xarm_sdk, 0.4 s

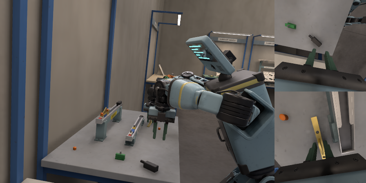R 514 -330 22, 0 -1 -100, 100 -6 0, 23. L 422 357 153, 0 0 -100, -100 1 0, 30. Base. Camera 398 1369 501, 13 -98 -16, -98 -15 10
right.set_servo_cartesian([513.6, -330.2, 22.4, 180.0, 0.4, 86.6])
right.set_gripper_position(177)
left.set_servo_cartesian([421.6, 357.5, 153.2, -179.8, 0.2, -90.3])
left.set_gripper_position(231)
base.move(0.0, 0.0, 0.0)

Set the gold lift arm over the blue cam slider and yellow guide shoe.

right.set_servo_cartesian([513.1, -330.1, 20.9, 179.9, 0.4, 86.6])
right.set_gripper_position(0)
left.set_servo_cartesian([421.5, 357.8, 153.4, -179.8, 0.2, -90.3])
base.move(0.0, 0.1, 0.0)
